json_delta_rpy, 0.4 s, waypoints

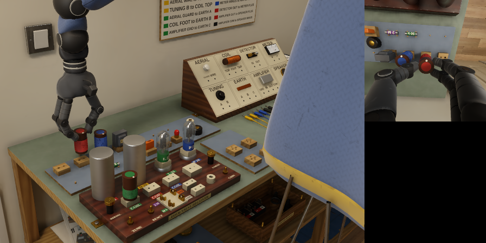R 774 164 122, -1 0 -100, 0 100 0, 28, tips 0 -26 176, 15 26 178, -15 23 178. Base. Camera -166 665 670, 65 -62 -44, -68 -73 4

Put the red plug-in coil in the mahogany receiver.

{"arm": {"position": {"x": -3.1, "y": -1.1, "z": 6.0}, "grip": 0.09, "thumb": {"thumb_x": 0.0, "thumb_y": 13.9, "thumb_z": -5.1}, "index": {"index_x": 0.0, "index_y": -12.6, "index_z": -4.1}, "middle": {"middle_x": 0.0, "middle_y": -10.5, "middle_z": -3.4}}}
